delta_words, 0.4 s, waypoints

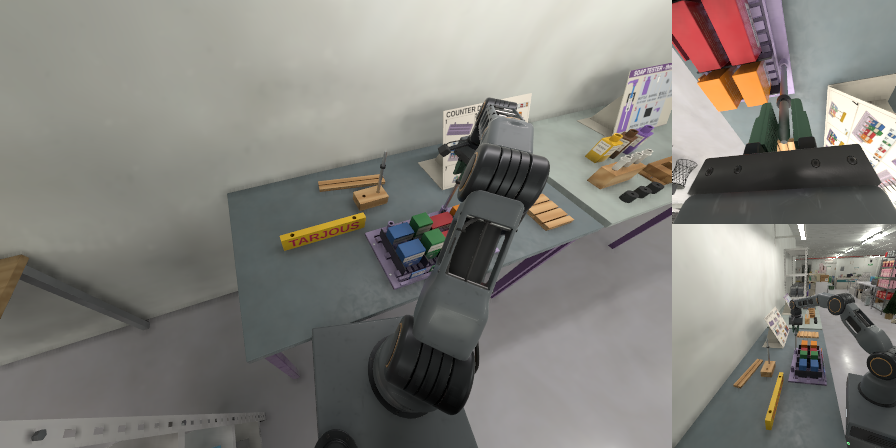R 399 501 588, -1 100 0, -34 0 94, 20. Base. Camera 709, 0 79 61, 100 0 0

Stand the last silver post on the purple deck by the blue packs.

R left 10 up 78 away 3 tipaway 0 open 12 B500500500
